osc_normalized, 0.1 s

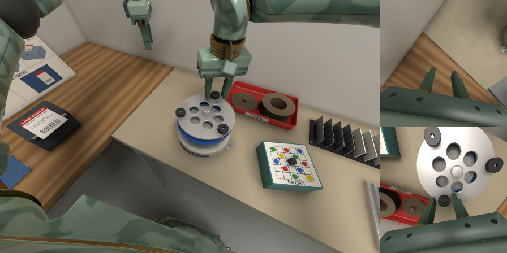R 517 41 128, 0 1 -100, -43 90 1, 37. L 661 316 167, 1 0 -100, -93 -36 0, 37. Base. Head 17 56. Camera 205 21 408, 54 17 -83, 30 -95 0

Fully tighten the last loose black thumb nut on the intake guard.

[0.000, 0.000, 0.000, 0.000, 0.000, 0.000, 0.33, 0.000, 0.000, 0.000, 0.000, 0.000, 0.000, 0.33, 0.000, 0.000, 0.000, 0.000, 0.000]
